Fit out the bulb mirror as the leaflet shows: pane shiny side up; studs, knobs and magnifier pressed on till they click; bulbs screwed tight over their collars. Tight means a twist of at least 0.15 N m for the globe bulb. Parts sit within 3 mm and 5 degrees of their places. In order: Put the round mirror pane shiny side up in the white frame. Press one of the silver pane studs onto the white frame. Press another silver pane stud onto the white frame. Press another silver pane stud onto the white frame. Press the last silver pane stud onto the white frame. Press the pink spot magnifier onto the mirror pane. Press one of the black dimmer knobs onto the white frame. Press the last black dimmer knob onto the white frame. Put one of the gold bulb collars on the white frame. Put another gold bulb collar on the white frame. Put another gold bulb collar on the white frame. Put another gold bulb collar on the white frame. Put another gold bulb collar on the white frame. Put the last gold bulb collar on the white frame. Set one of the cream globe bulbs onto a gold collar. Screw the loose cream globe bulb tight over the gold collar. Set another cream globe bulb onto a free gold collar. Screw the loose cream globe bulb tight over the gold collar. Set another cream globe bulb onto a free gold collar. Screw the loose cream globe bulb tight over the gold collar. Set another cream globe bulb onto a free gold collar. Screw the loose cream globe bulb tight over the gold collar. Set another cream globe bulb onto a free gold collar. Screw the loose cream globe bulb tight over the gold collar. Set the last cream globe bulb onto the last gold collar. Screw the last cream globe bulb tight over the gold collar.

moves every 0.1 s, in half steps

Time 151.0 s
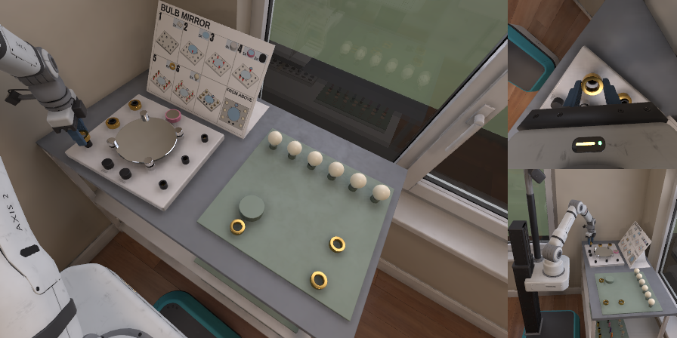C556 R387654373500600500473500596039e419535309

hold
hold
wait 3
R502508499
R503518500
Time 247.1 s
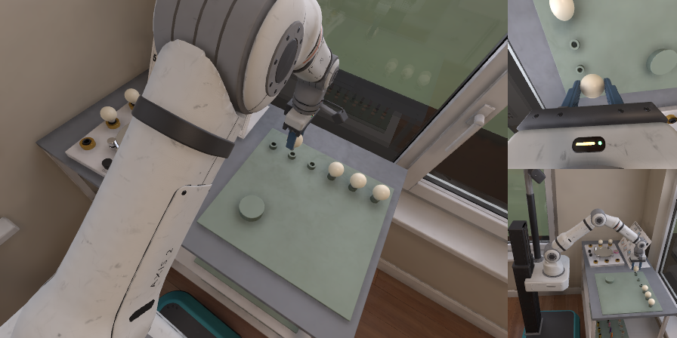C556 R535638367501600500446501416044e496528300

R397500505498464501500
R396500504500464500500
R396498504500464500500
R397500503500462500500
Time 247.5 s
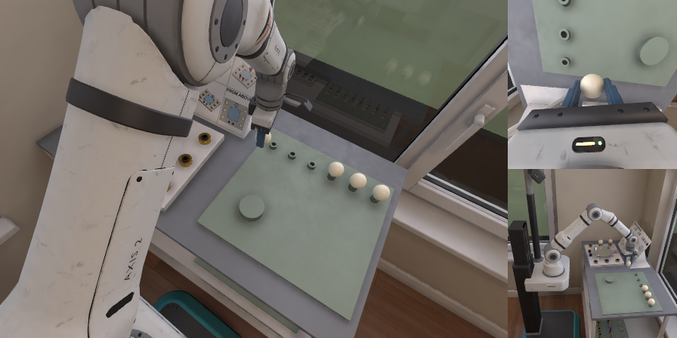C556 R513638369501600500470500405044e485522300

R398500504501462502500
R397500503500464503500
R396498504498464501500
R396500504500462500500
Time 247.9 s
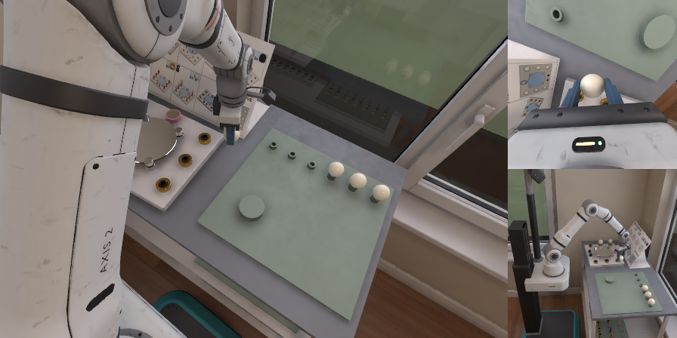C556 R494638369500600500494500400044e474519300

R396500504500462500500
R397500503500464500500
R396500504500464500500
R397498505501464502500
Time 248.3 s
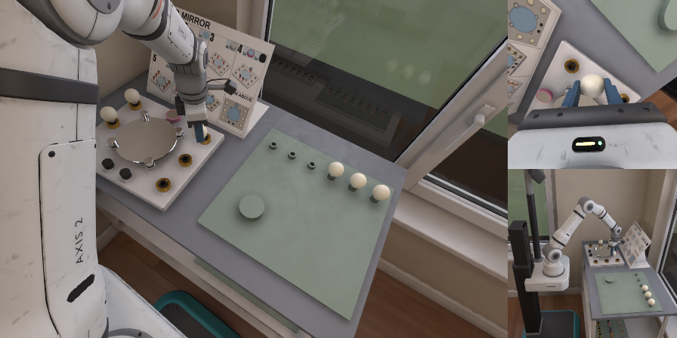C556 R469638370501600500525500403044e463517300

R397498503500462503500
R397500503498462501500
R396500504500464500500
R396500504500464500500
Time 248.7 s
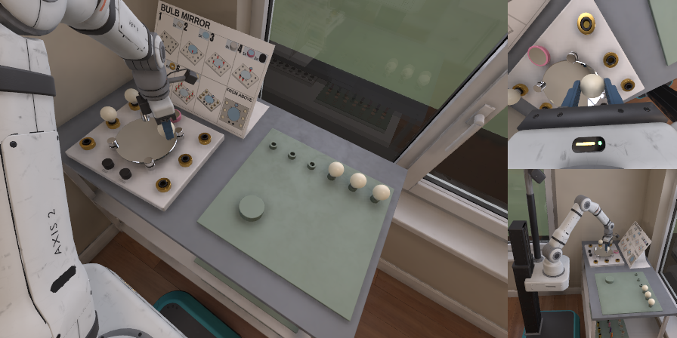C556 R447638371501600500550500414044e453517301

R398498504500462500500
R398500504500462500500
R396500504501464502500
R396500504500464503500
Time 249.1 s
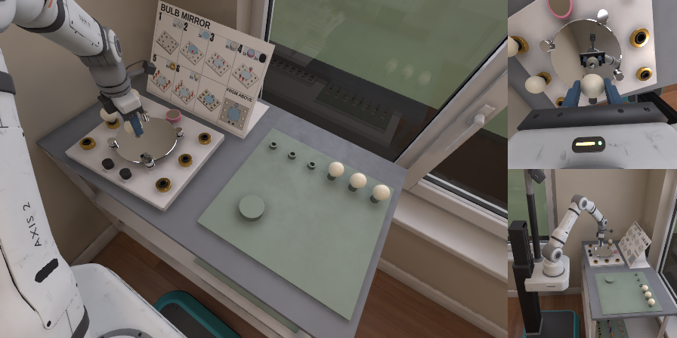C556 R425638372501600500572500431044e442519301

R397498505498464501500
R397500503500462500500
R397500503501462502500
R397500503501464502500
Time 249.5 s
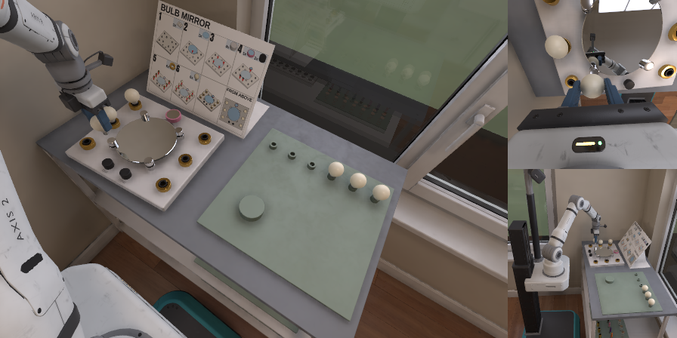C556 R403638373500600500588500453044e431522302

R404510505500466500500
R416522503500468500500
R444534501500474500500
R473536501501482502500
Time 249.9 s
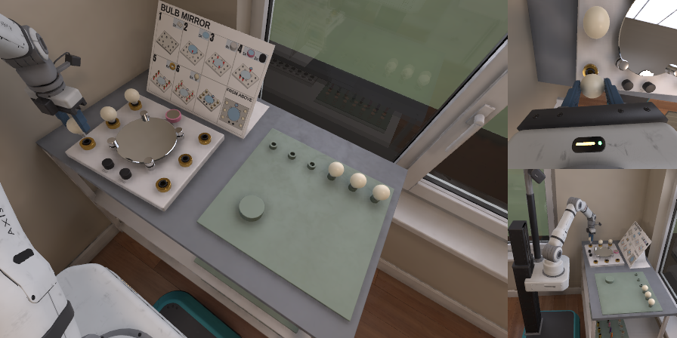C556 R388644373501600500596499473044e422529305

R491524502500490503500
R497512500
hold
hold
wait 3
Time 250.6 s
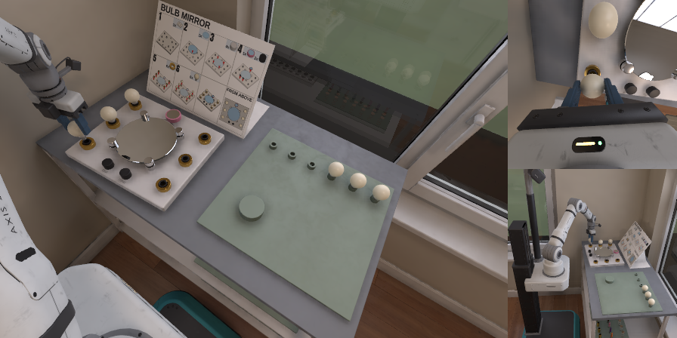C556 R388646373500600500597500476044e421531306

R500508500
R501516502
R501520502
R500516500
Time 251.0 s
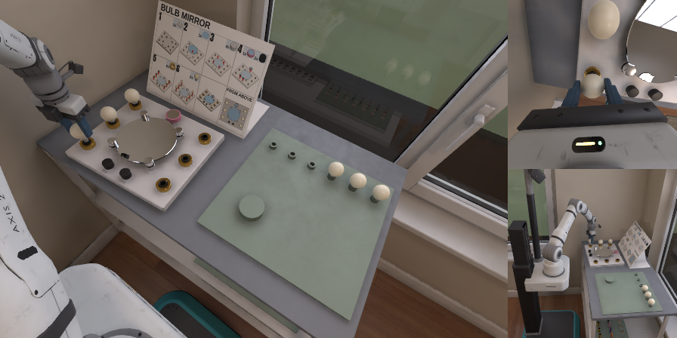C556 R388650374500600500597500476044e420533307

R500514500
R500514500502508499500
R500510500500546500500
R502506499500586500500
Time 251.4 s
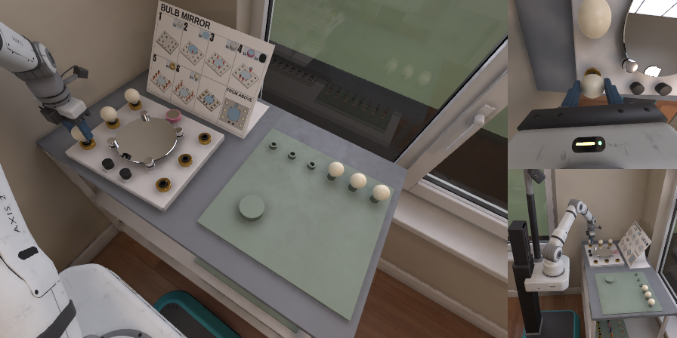C556 R388651374500600500589500455044e420534308

R502506499500608500500
R500506500498612501500
R500506500498614501500
R500506500500614500500
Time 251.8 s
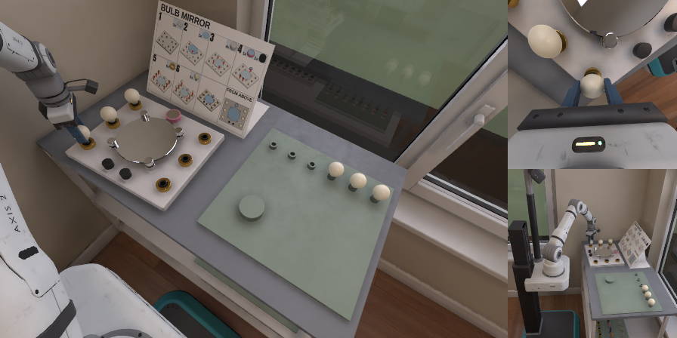C556 R388651374500600500528500404044e420534308

R500506500500614500500
R500506500500614503500
R500506500500614503500
R500506500500612500500
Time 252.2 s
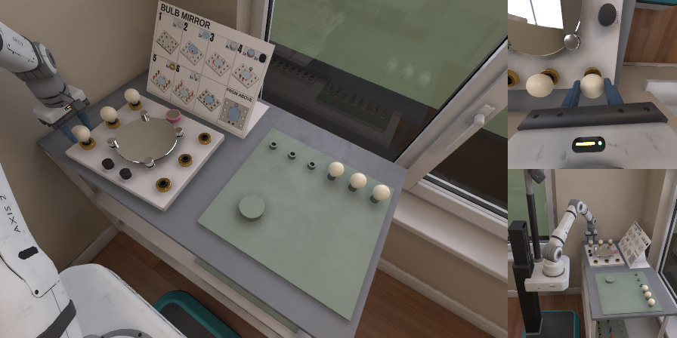C556 R388651373500600500449500414044e420534308

R500506500500612500500
R500506500498614501500
R500506500498614501500
R500506500498614501500
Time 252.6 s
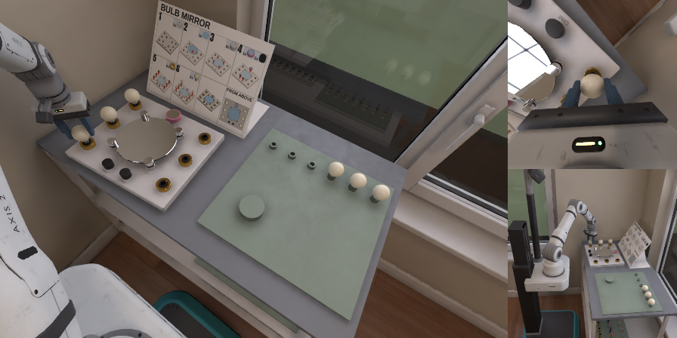C556 R388651373501600500402501479044e420534308

R500506500500614503500
R500506500500614503500
R500506500500612503500
R500506500500612503500
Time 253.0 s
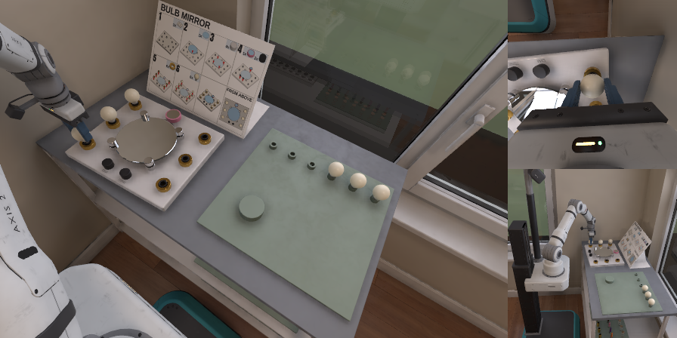C556 R388651373501600500418500557044e420534308

R500506500501614502500
R500506500501614502500
R500506500501614502500
R500506500501614502500
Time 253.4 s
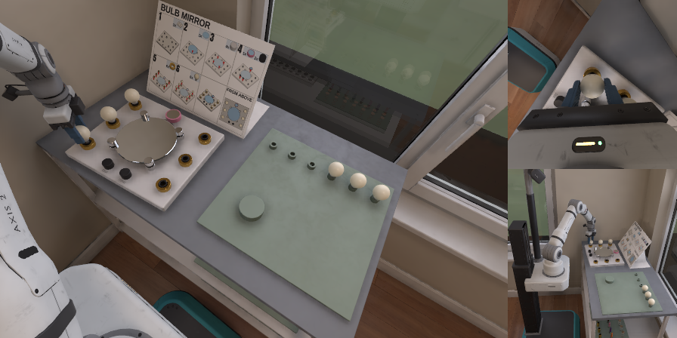C556 R387651373501600500487500599044e419534308

R502506499501614502500
R502506499501612502500
R502506499501612502500
R502506499500606500514
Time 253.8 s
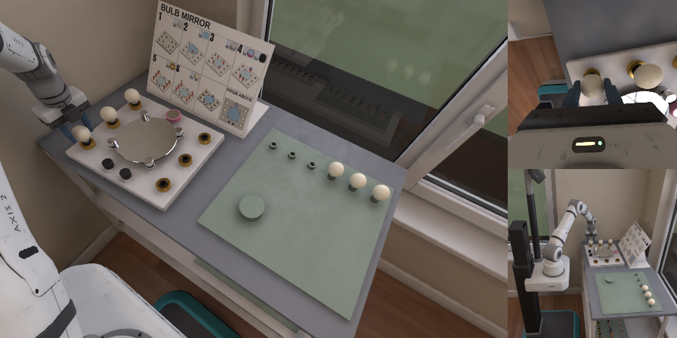C556 R388652374500600500563500578044e420534308

R502506499500570500500
R500504500
R500498500
R500498500500492500500
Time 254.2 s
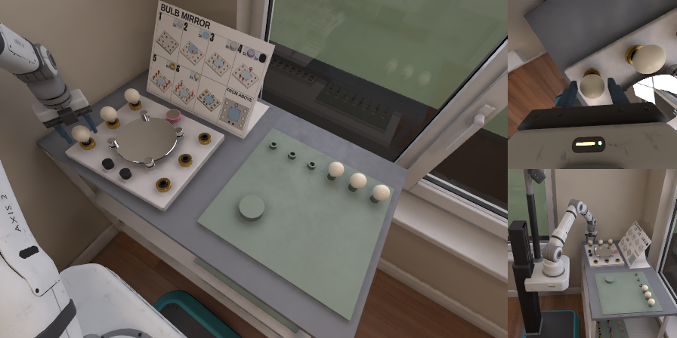C556 R388652373500600500577500563058e420534308

R500498500500454500500
R500500500502412499500
R500500500502392499500
R500500500500388500500
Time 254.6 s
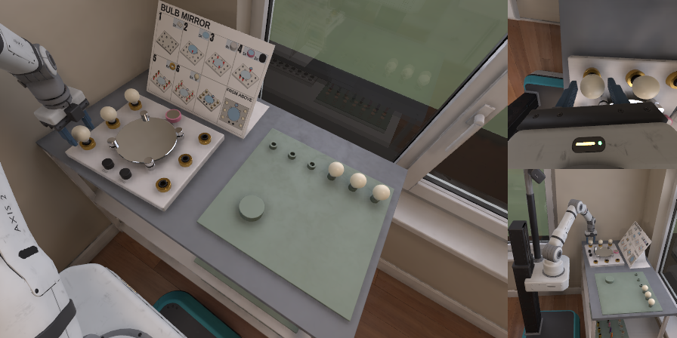C556 R388652373500600501525500597058e420534308

R500498500499388498500
R500500500499388498500
R499500498500388500500
R500500500500388500500
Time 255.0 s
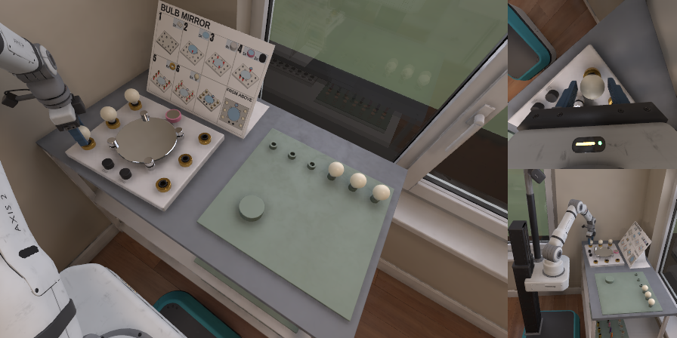C556 R388652373500600500446500584058e420534308

R500498500502386499500
R500500500502386499500
R500500500500388500500
R502500499499388498500
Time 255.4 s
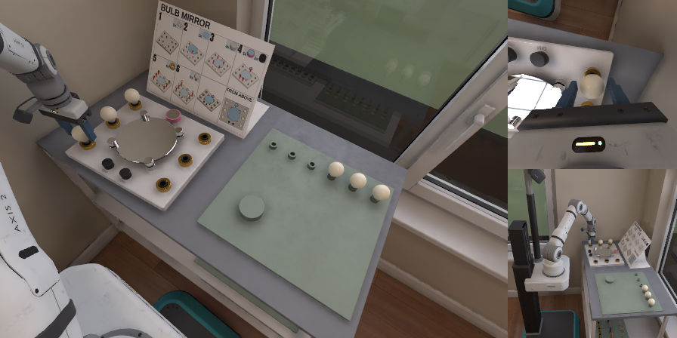C556 R388652374500600500401500517058e420534308

R500500500499388498500
R500500500500388500500
R500500500500388500500
R500500500502388499500
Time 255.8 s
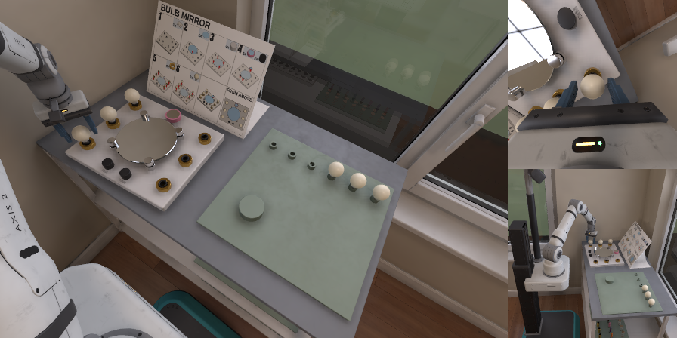C556 R388652373500600500421500439058e420534308

R500500500502388499500
R500498500502388499500
R502498499499388498500
R500500500499386498500
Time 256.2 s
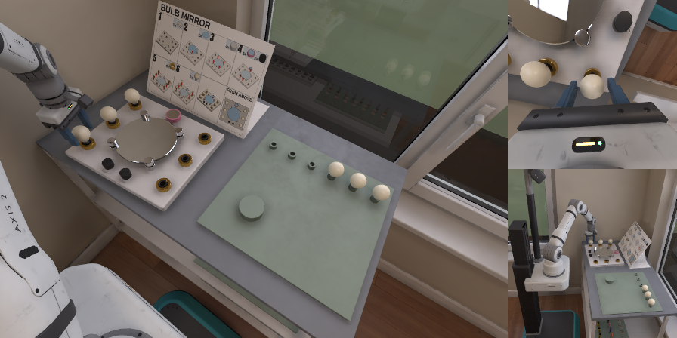C556 R388652373500600500491500400058e420534308

R500500500500386500500
R500500500502388499500
R500500500502388499500
R500500500500388500500
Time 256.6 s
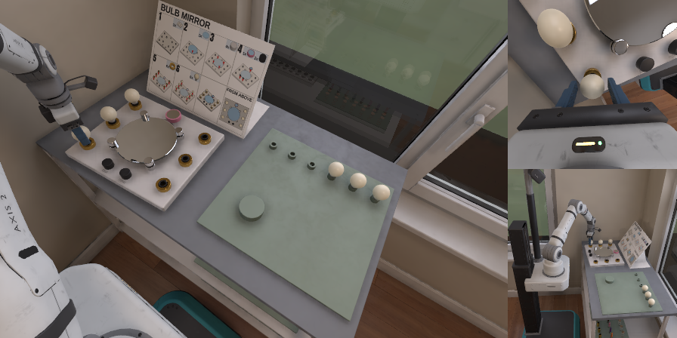C556 R388652373500600500560500420058e420534308

R500500500500388500500
R500500500500388500500
R499500498502388499500
R500500500502394499460
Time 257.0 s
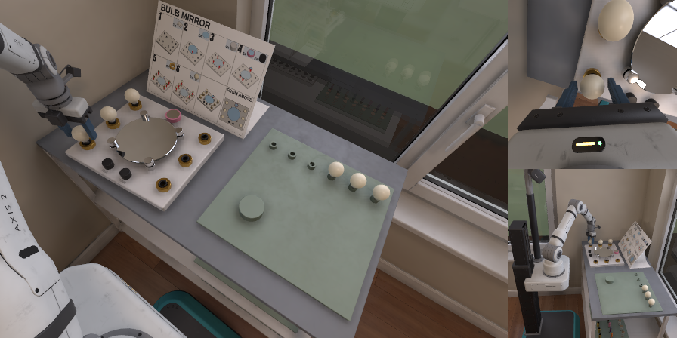C556 R388652373500600500599500490058e420534308

R500498500500430500460
R500498500500470500460
R500500500500492500460
R500500500500498500490
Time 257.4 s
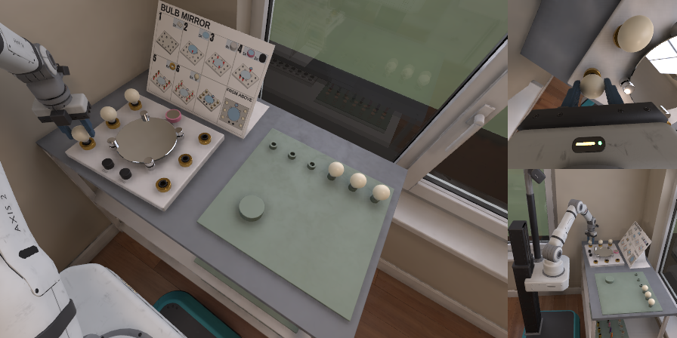C556 R388652373500600500597500523044e420534308

R500500500500500500490
R500500500500500500490
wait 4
R500500500500546500500
R500500500500592500500
R500500500500612500500
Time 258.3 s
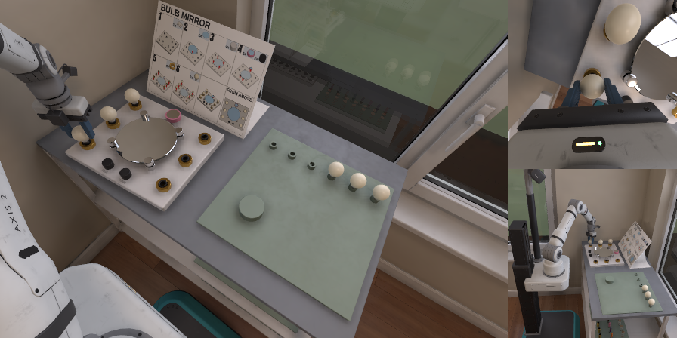C556 R388652373500600500600500490044e420534308

R500500500498614501500
R500500500498614501500
R500500500501612502500
R500500500501612502500
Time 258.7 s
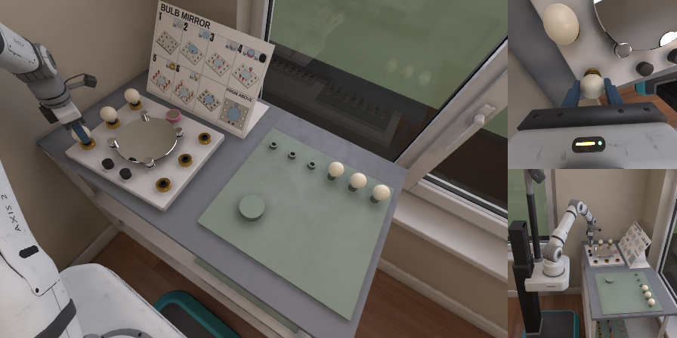C556 R388652373500600500560500420044e420534308

R500500500501614502500
R500500500501614502500
R500502500501614502500
R500502500501614502500
